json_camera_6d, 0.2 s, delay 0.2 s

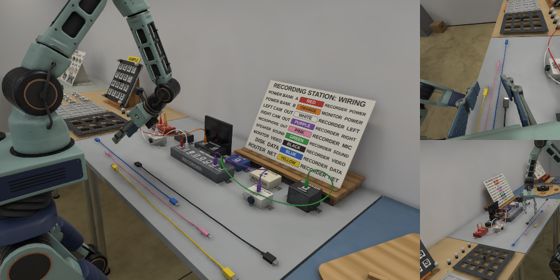R -320 -18 1100, -66 50 56, 45 -34 83, 60. Base. Camera 533, 3 -93 -37
{"arm": {"position": [-0.320, -0.018, 1.100], "rotation": [-0.604, -0.797, 0.002, 0.447, -0.337, 0.828], "gripper": 0.060}, "base": [0.000, 0.000, 0.000]}

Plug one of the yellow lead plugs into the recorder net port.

{"arm": {"position": [-0.334, 0.035, 1.082], "rotation": [-0.399, -0.915, 0.055, 0.699, -0.265, 0.665], "gripper": 0.060}, "base": [0.000, 0.000, 0.000]}
